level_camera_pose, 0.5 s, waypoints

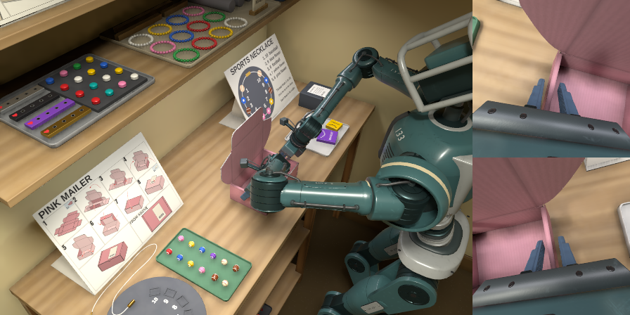R 170 1035 1165, -42 87 26, 53 0 85, 28. L 41 1035 978, -44 86 25, 51 0 86, 28. Base. Camera 1098, 0 66 75, 100 0 0
R542759541458587526553500585028 L510759495456586525551500586028 B500500500

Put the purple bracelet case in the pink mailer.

R555743549462591513516492598047 L509741489485595528534478592028
